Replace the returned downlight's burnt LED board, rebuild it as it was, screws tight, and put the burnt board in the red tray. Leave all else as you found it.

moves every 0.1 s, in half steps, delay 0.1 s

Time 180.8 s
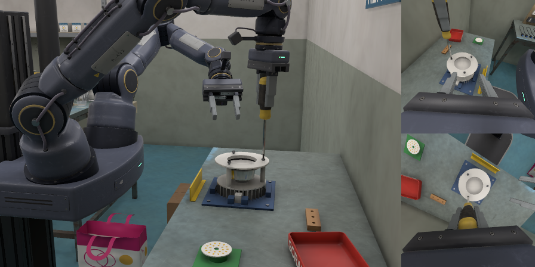C513 R536540503496600498461500592029e477478454 L515553532507557418400500491052e463497637

R496488498500508500500
R496488498500548500500
R498494499500594500500
R498496499501622498500
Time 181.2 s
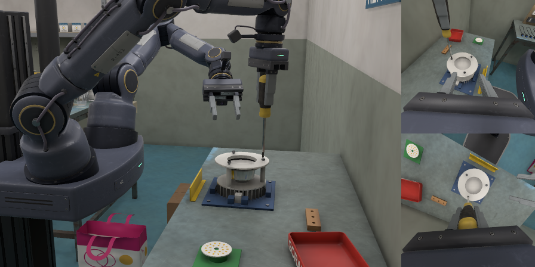C513 R536539503495600499473500596029e477477455 L515553532507557418400500491052e463497637

R498496499501624498500
R498498499500626500500
R498498499502626501500
R497498501502626501500
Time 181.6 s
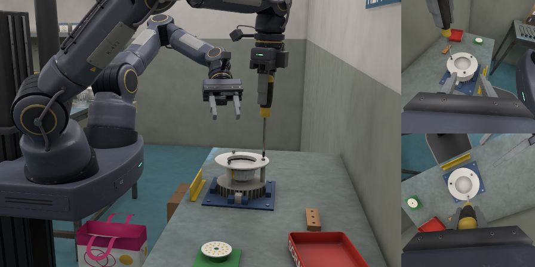C513 R536538503496600502557500582029e474473457 L515553532507557418400500491052e463496637

R498498499500626500500
R500498500500624500500
R498498499500626500500e485486513
R499498497500626500500
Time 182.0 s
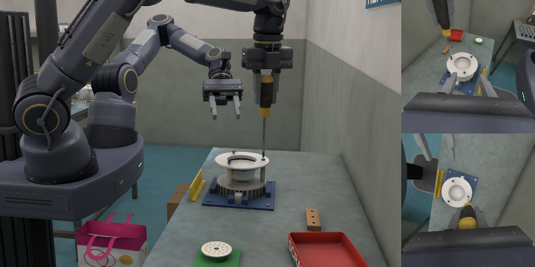C513 R536538503500600505600500507029e470469460 L515553532507557418400500491052e463497637

R500498496500624500500
R499498497502624501500
R499498497500626500500
R497498497500624500500
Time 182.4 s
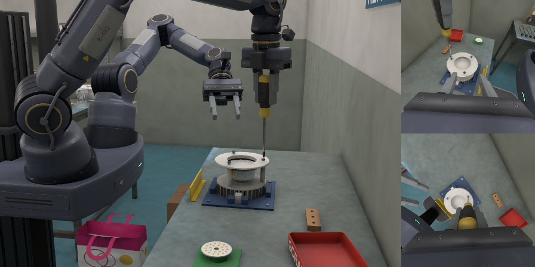C513 R537538503503600503567500426029e467466464 L515553532507557418400500491052e463497637

R497498497500626500500
R497498497501626498500
R497498497501626498500
R497498497500626500500
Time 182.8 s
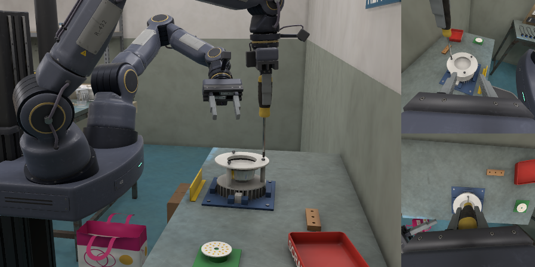C513 R537538503505600499485500401029e464464470 L515553532507557418400500491052e463496637

R497500497502624501500
R496500498500624500500
R496498498500624500500
R496498498500624500500
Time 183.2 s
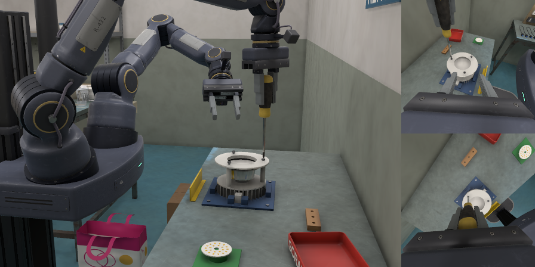C513 R536538502502600496413500451029e463464478 L515553532507557418400500491052e463496637

R496498498501626498500
R496498498501624498500
R495498497500626500500
R496498498500624500500
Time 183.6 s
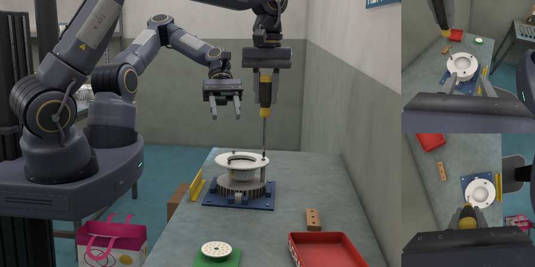C513 R536538503499600496407500537029e462465485 L515553532507557418400500491052e463496637

R496500498500616500500
R498506499500578500500
R496512498500520500500
R496510498500454500500
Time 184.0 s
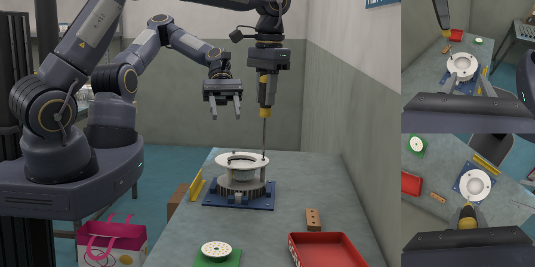C513 R536539503496600498460500592029e462467490 L515553532507557418400500491052e463496637

R497504497500404500500
R499504497500380500500
R499504497500372500500
R499504497500374500500
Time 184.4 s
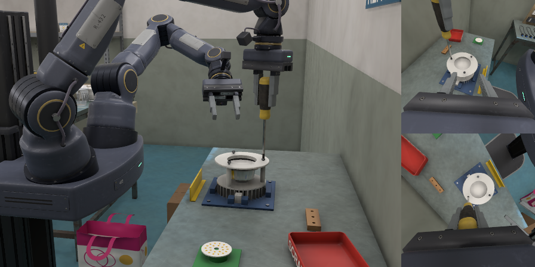C513 R536540503498600496418500557029e463466486 L515553532507557418400500491052e463496637

R499504497500372500500
R499504497500372500500
R499504497500372500500
R499504497500374500500
